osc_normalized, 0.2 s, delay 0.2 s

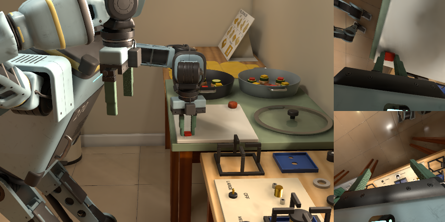R 339 -366 311, 0 0 -100, 0 100 0, 110. L 416 122 27, 0 0 -100, 94 35 0, 26. Base. Camera 606 -1213 629, -18 91 -36, 98 19 0

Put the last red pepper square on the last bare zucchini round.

[0.000, 0.000, 0.000, 0.000, 0.000, 0.000, -1.00, 0.004, 0.059, 0.192, 0.000, 0.000, 0.000, 0.57, 0.000, 0.000, 0.000]
